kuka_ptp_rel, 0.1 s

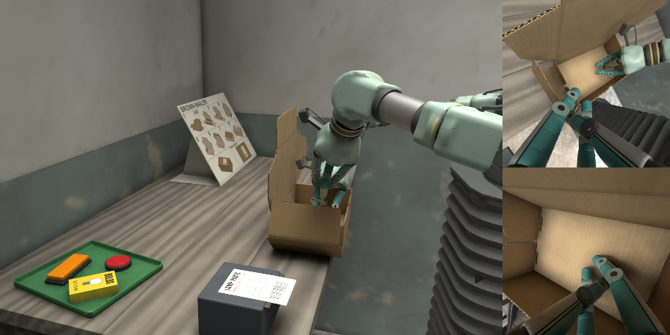R joints 85 29 -92 102 -123 67 -7, 547 -12 851, 27 43 -86, -35 -79 -50, 30, tips 0 34 130, 13 13 155, -14 9 155. L joints 101 50 -88 102 -90 74 -63, 534 149 1013, 21 -57 -80, -9 -82 56, 30, tips 0 -34 130, 13 -12 156, -15 -8 156. Torso joints 286. Base. Camera 534 1005 1286, 18 -94 -29, -98 -19 0

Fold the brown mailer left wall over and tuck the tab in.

R: PTP_REL {A1 -0.02, A2 -0.01, A3 0.00, A4 -0.07, A5 0.05, A6 -0.02, A7 -0.07}
R: GRIP(48.8)
L: PTP_REL {A1 0.03, A2 0.14, A3 0.03, A4 0.00, A5 0.04, A6 0.14, A7 -0.17}
L: GRIP(29.8)
